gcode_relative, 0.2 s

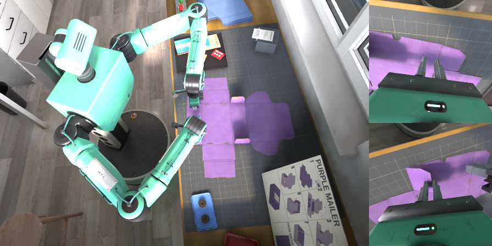R 529 5 55, -11 27 -96, -33 90 29, 12. L 471 153 29, 0 -2 -100, -34 94 -2, 20. Base. Camera 700 -398 1101, -21 37 -90, 94 34 -8

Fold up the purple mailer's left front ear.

T1 G91 G1 X-1.7 Y3.5 Z-21.4 A0.4 B0.2 C0.1 S0.2
T2 G91 G1 X-15.5 Y39.0 Z4.9 A-1.6 B-0.6 C0.1 S49.4
